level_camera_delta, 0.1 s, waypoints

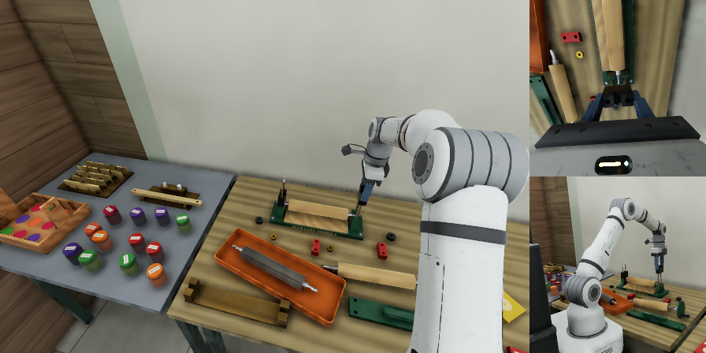R 328 545 588, 0 100 -1, 24 1 97, 52. Camera 728, 0 63 77, 100 0 0

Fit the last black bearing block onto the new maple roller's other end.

R500515500500500499490
